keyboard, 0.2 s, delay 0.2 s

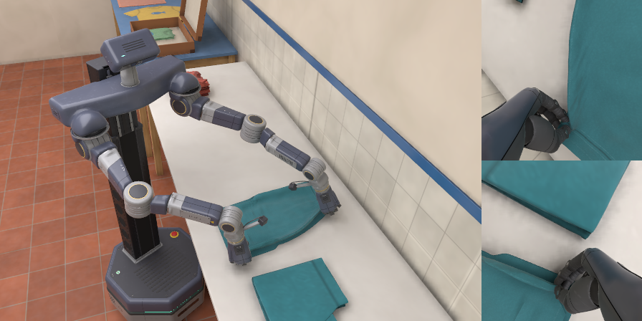R 31 1194 991, 2 75 67, 26 64 -73, 0, tips 15 44 121, 20 57 125, 4 56 124, -13 52 122, -28 54 109. L 368 1189 1227, 32 73 61, -27 -54 79, 0, tips 17 -43 122, 22 -57 125, 4 -54 124, -12 -51 122, -28 -53 110. Base. Camera 1226, 1 62 79, 100 -1 0

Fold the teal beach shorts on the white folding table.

R> s1
